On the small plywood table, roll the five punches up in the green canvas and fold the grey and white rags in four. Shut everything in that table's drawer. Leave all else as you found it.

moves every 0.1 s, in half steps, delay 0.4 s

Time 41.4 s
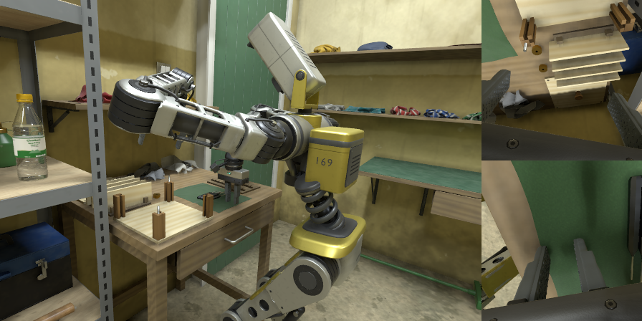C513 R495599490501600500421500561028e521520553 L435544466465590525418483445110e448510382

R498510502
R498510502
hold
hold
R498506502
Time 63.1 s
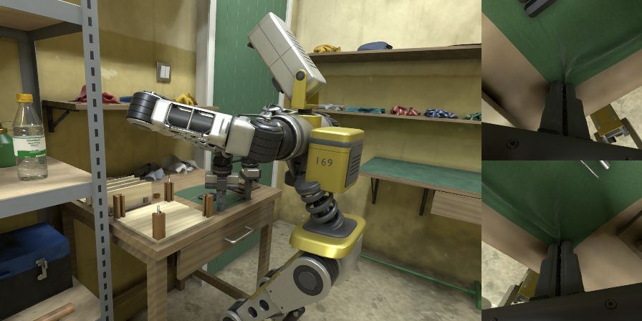C513 R510599504500600500476500597002e535519567 L485599473500600501600500506002e438515426

L498504498
R502504502
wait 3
R502506502
hold
hold
R502500502 L498500500
R500494504 L496494500
R497484506 L496484502
R497476508 L496476504
R495470510 L491470505
R489466511 L487466509
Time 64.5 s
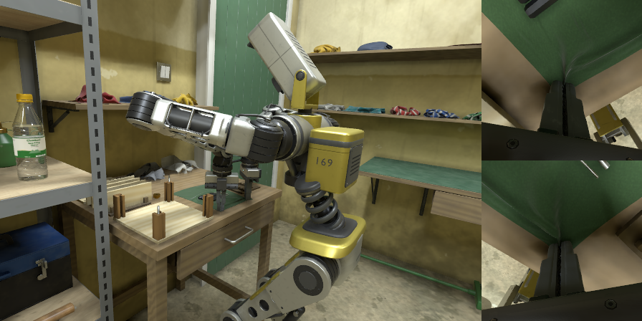C513 R510599504500600499476501597002e535519567 L485599473500600500600500506002e438515426

R485466513502500498500 L483466510498500500500
R482468516 L481468512
R482470516 L481470514
R480472518500500498500 L479472514498500500500
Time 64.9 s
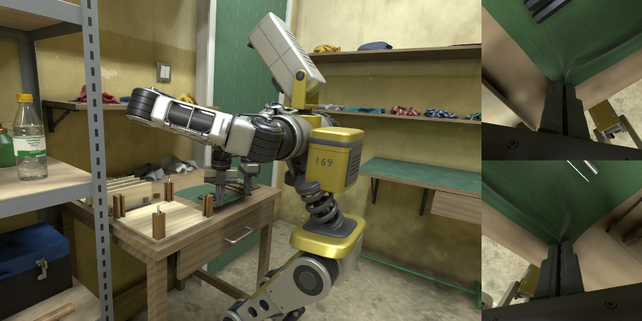C513 R508593505500600499476501597002e537516568 L484593475500600500600500506002e439511424

R478478518497500494500 L476478516494500495500
R476484520493500491500 L474482516493500491500
R476486520493500489500 L474486516491500489500
R476488520493500487500 L474488518491500489500
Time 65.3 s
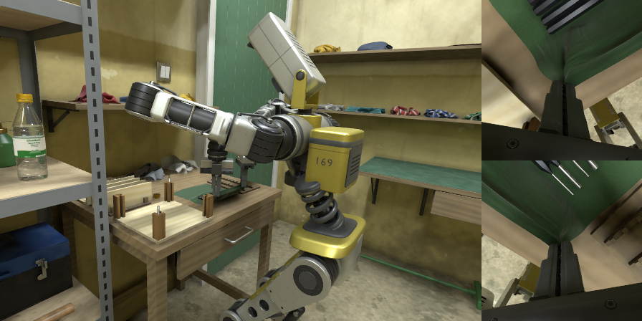C513 R504586509501600500476500597002e539512568 L479586478500600500600500506002e439509422

R476492520493500487500 L474492518491500489500
R478496520491500489500 L474496518491500489500
R478500518491500489500 L476502516491500489500
R478506518493500487500 L479504514491500489500e501506516
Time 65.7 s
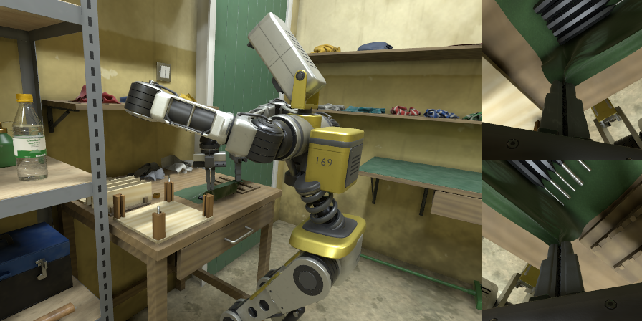C513 R498583512508599495477507597002e540513569 L474583482508599494599492507002e439509422

R480508516493500487500 L479506514491500489500
R480508516493500489500 L477508514491500491500
R480508518493500489500 L479510514491500491500
R480512516493500489500 L479512514493500489500
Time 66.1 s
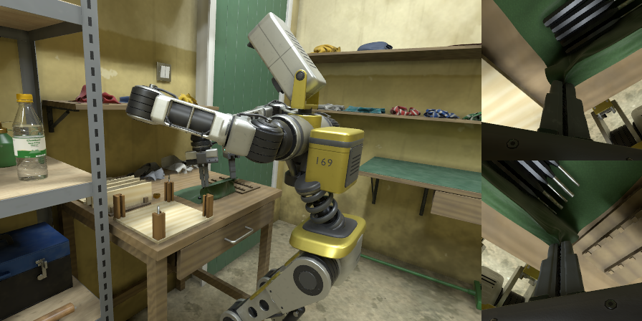C513 R493583516517598488478516596002e539516568 L469582485517598488598484507002e439511425

R483516514491500487500 L479516514493500489500
R483518514491500487500 L479518512491500489500
R483520514493500489500 L481520512491500489500
R483522514493500489500 L483522512491500489500
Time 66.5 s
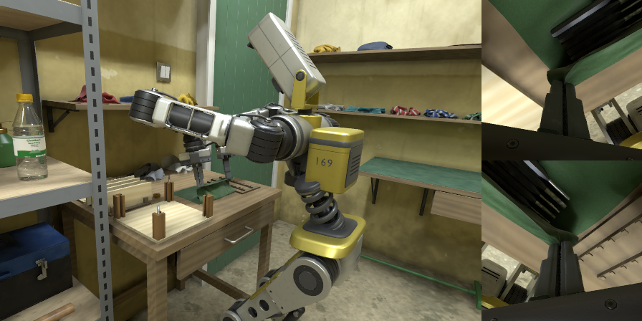C513 R489584519524595482479523595002e536520567 L465584489524595482597477509002e439514429

R485524515493500487500 L483524512491502489500
R485526515493500489500 L483526510491502491500
R487526511493500491500 L485524509493500491500
R491522509495500491500 L487520507495500493500
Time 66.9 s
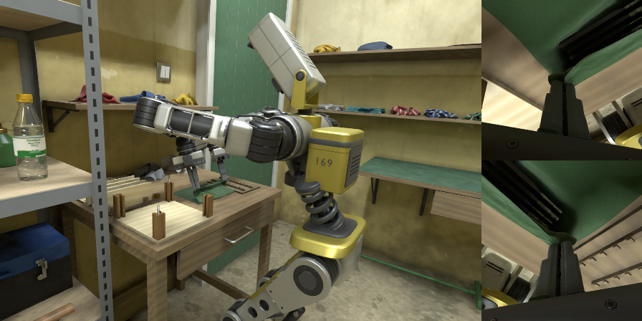C513 R485588522532592476482531593002e532524565 L461588492533592477594469511002e439519435

R493518507497500494500 L489516505494500495500
R495512506498500496500 L492512503496500498500
R498506504 L496508502
hold
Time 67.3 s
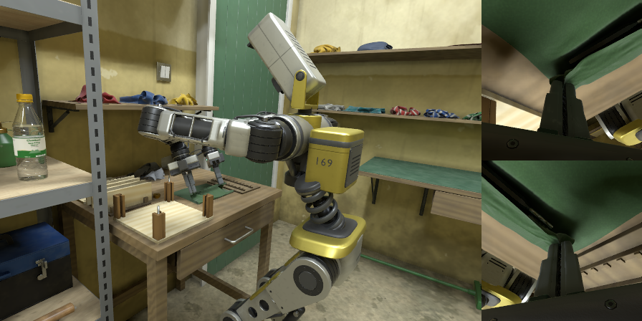C513 R482593524539588471484537592002e528529562 L458593494539588472592463512002e440524440

R500502502 L498500498500500500500
hold
R500500502500500500524 L498500498500500500524
hold
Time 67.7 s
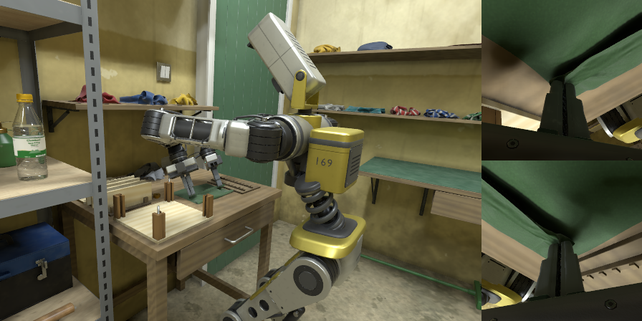C513 R482595525541586470485538591002e527531561 L457595494540587470592462512002e441526442

R500500500
hold
hold
hold
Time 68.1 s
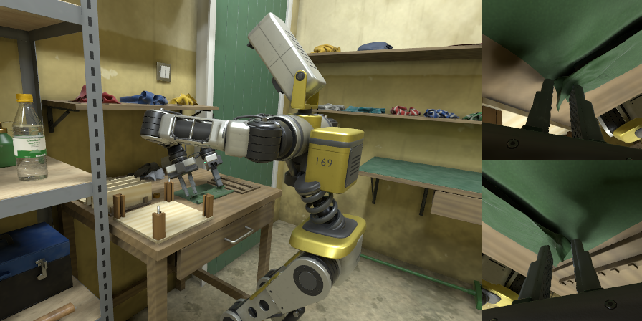C513 R482595525541586470485538591026e527531561 L457595494541586470591461512026e441526442

hold
R498496500502502500520 L500496502500500502500
R498492500506504503500 L498492502502500504500
R496486500510508505500 L496488502504500504500
R496480502511512507500e507470507 L494484501505500507500
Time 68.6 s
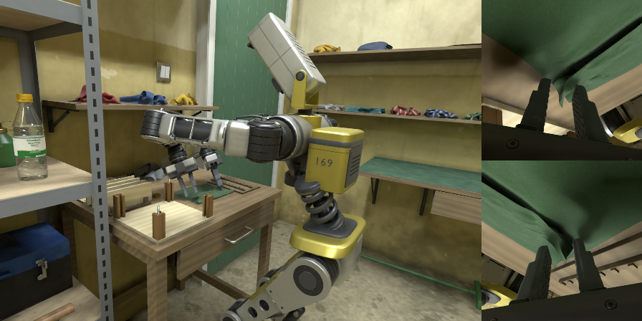C513 R482595525541586470485538591026e527531561 L457595494540587470591462512026e441526442

R494476501513514509500 L494478503505500509500
R492474501515516509500 L491474505507500509500
R492478497515518509500 L489474505507500511500
R493484489515520509500 L488474503507500511500
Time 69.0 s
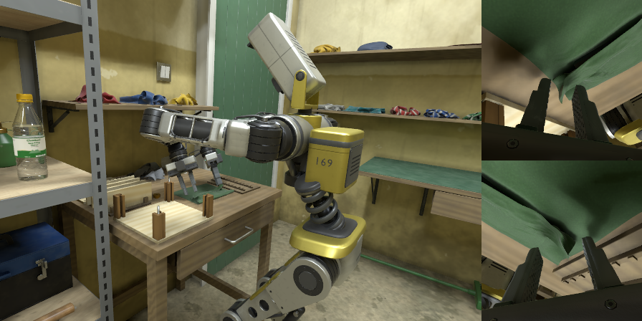C513 R481592525536589474489532594046e528527561 L456592494537589472593465511026e441524440

R496492482513522507500 L488474501509500509500
R494496477511522507500 L484474499509500509500
R494498475511522507500 L480474496507500511500
R494498475511524509500 L478474496507500511500
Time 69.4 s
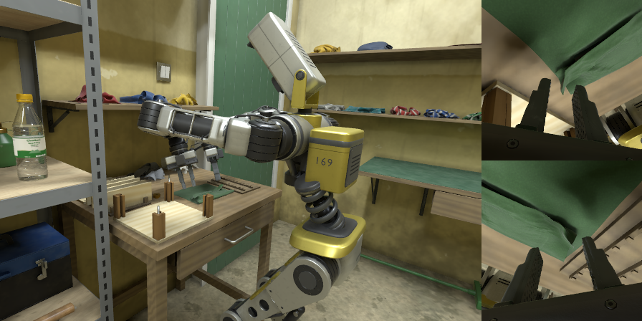C513 R479587524526594480500521598046e530521563 L454587495530592477595471510026e440519438

R496500476509524509500 L476474494507500511500
R496500476509522507500 L475474492507500511500
R494498475511522507500 L475474490507500509500
R494498473511524507500 L475474490507500509500
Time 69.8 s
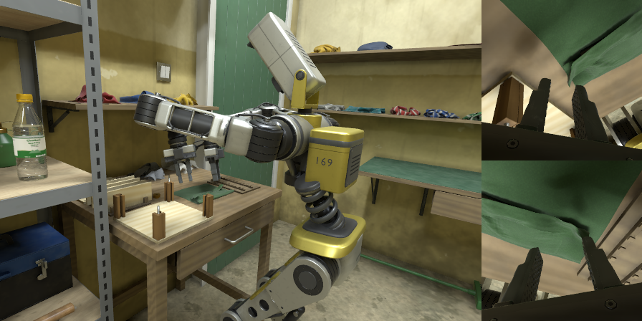C513 R478587519516598485518512598046e530517562 L449580494522596483597479508026e440515433

R496500476511524509500 L475474492507500511500
R496500476511522509500 L474474494507500511500
R496498476511522507500 L473474491507500511500e502480476
R494500475509524507500 L473474489507500509500e502482474
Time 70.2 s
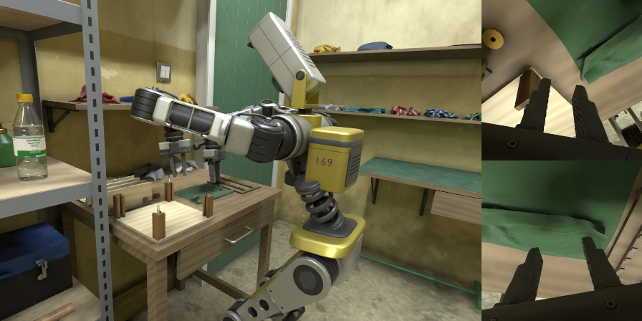C513 R477586514510599490532506594046e528514560 L444575493516598488599485507026e439511428

R493510465507524507500 L475476492507500509500e502486474
R492522459506524505500 L475476492507500511500
R493532465502518500500 L477478492507500509500
R494538477500510500500 L482480494505500507500
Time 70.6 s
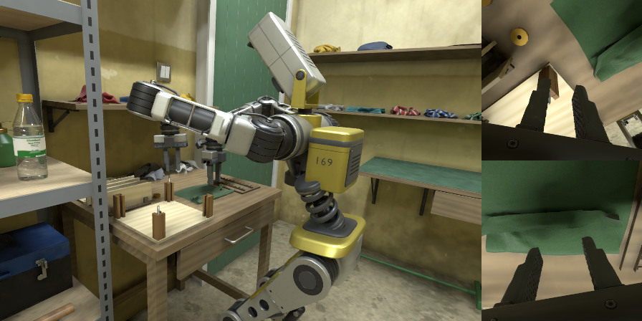C513 R476586509503600497548501588046e526510556 L439569491508599494599492507026e440508423

R497536490 L486486497503500506500
R500528496 L490490497
R500514502
R500504502 L498498500
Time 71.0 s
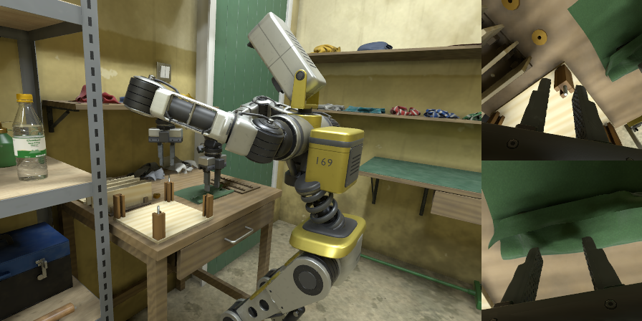C513 R475593501501600500559500581046e520512551 L434565489502600499600498506026e440506418

R500500500 L500500500
hold
hold
hold
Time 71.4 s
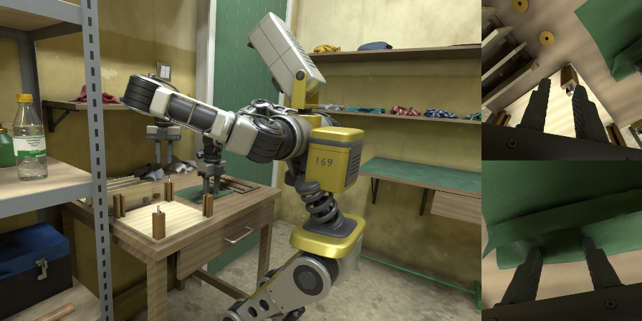C513 R474596501501600500559500581046e519514551 L432563489500600499600500506026e440505417

R498500502
R494500503
R491500507
R489500509
R487500511
R485500511
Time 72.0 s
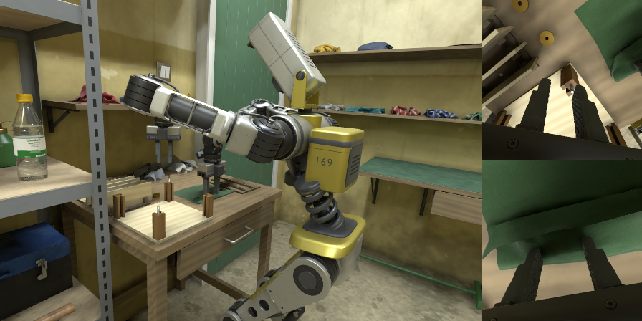C513 R474596501501600500559500581046e519515551 L433563489500600499600500506026e440505417

R483500512
R483500512
R483500512
R483500512
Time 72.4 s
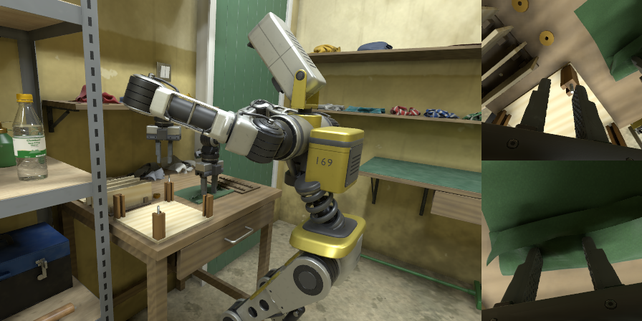C513 R471596504501600499559500581046e519515551 L433563489500600499600500506026e440505417

R483500512
R483500512
R483500512
R483500512
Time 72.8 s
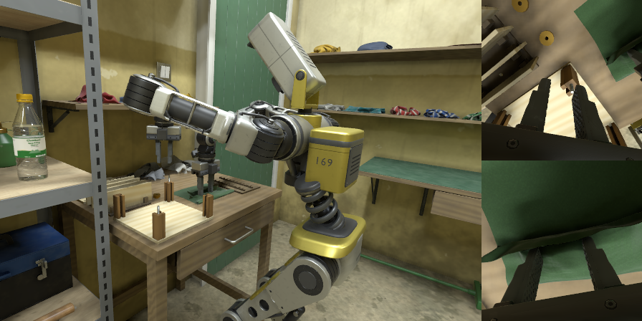C513 R467596506501600499559500581046e519516550 L433563489500600499600500506026e440505417

R485502513
R485506511
R485508511
R485508511
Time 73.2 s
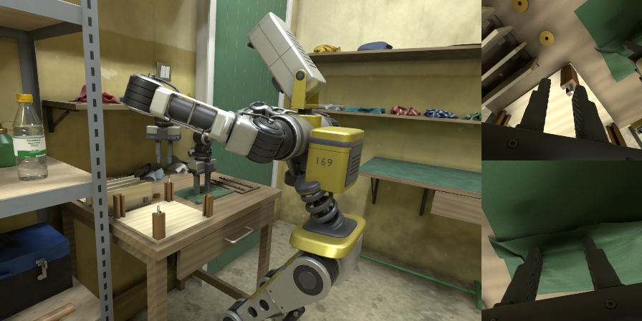C513 R464596509501600499559500581046e518518550 L433563489500600499600500506026e440505417

R487504511
R487502509
R491500507
R493500505
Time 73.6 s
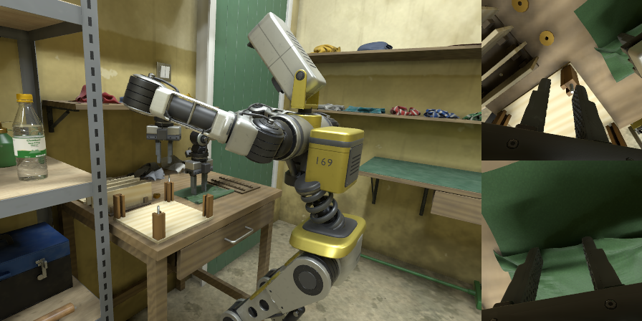C513 R460598511501600499559500581046e517520549 L433563489500600499600500506026e440505417

hold
hold
hold
R498492502500500500480 L502504504
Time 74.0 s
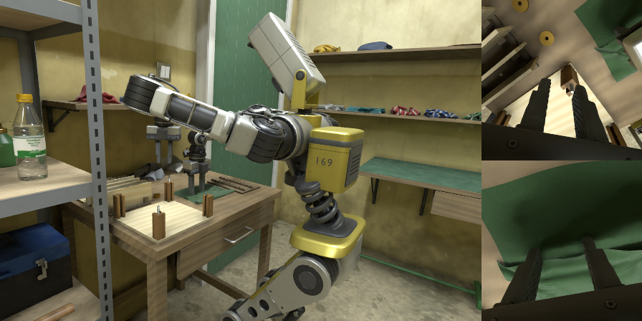C513 R458598513501600500559500581046e517520548 L433563489500600499600500506026e440505417

R498482502 L503510510
R497472506 L504516518
R499468508 L504518520
R503474514500492500500 L504516520
R506484519500482500500 L504514520
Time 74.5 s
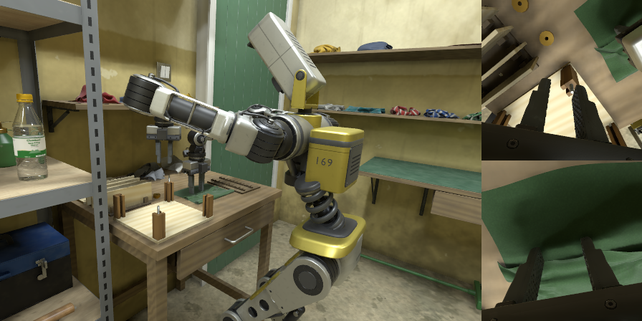C513 R458597513501600499559500581026e517519548 L433564489500600499600500506026e440505418

R506492523500478500500 L504512518
R506496523500478500500 L505510516
R508498523500478500500 L503510514
R508500523500478500500 L505510516
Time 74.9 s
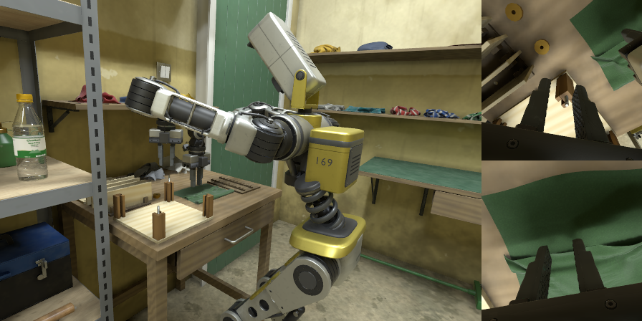C513 R458591516501600500556500583026e519517550 L434568494500600499600500506026e440507423

R508500525500478500500 L505510516
R508498525500478500500 L505508516
R508498523500478500500 L505510516
R508498523500478500500 L505510514
